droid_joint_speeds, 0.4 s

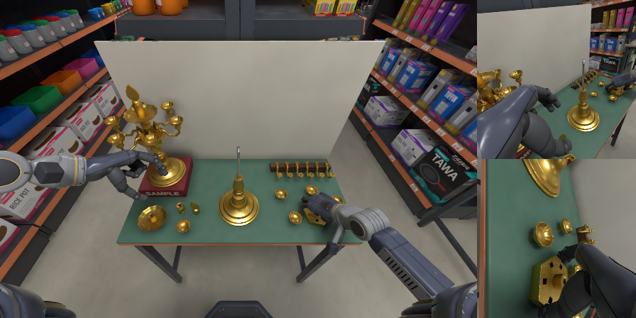R joints 95 49 -113 104 42 -40 -31, 447 -290 20, 28 -28 -92, 71 70 0, 80, tips 16 -1 124, 25 94 125, 7 94 126, -10 43 56, -22 42 51. L joints 93 73 -77 118 110 -62 2, 386 209 292, -7 -53 -85, -90 40 -18, 58, tips 15 -10 125, 24 -83 125, 6 -83 125, -9 -40 66, -21 -39 60. Torso joints 592. Base. Head 0 47. Camera 113 -1 673, 68 0 -73, 0 -100 0

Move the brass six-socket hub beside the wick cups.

[-0.01, -0.01, 0.00, -0.03, 0.00, 0.02, -0.01, 0.20, 0.001, -0.092, 0.007, 0.003, 0.049, 0.001, 0.002, 0.045, 0.004, 0.000, 0.000, 0.000, 0.000, 0.000, 0.000, -0.01, 0.00, 0.00, -0.01, 0.00, 0.00, 0.00, 0.39, 0.000, 0.000, 0.000, 0.000, 0.000, 0.000, 0.000, 0.000, 0.000, 0.000, 0.000, 0.000, 0.000, 0.000, 0.000, -0.001, 0.000, 0.000, 0.000, 0.00, 0.00]
